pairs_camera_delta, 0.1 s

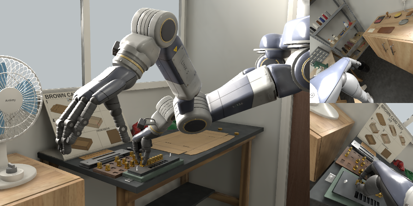R -47 211 1117, -1 99 17, -73 -12 68, 0, tips 15 36 124, 16 57 125, 6 45 62, -11 42 56, -22 42 51. L -107 68 555, -1 99 13, 85 -6 52, 96, tips 15 12 123, 21 -106 124, 4 -106 125, -13 -107 122, -28 -104 102. Base. Camera 406, 1 -99 -13

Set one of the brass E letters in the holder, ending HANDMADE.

R: position x=+0 y=+2 z=+0 grip=-1 thumb thumb_x=+1 thumb_y=+0 thumb_z=+0 index index_x=+0 index_y=-1 index_z=+0 middle middle_x=+0 middle_y=+0 middle_z=+0 ring ring_x=+0 ring_y=+0 ring_z=+0 little little_x=+0 little_y=+0 little_z=+0 | L: position x=+0 y=+0 z=+0
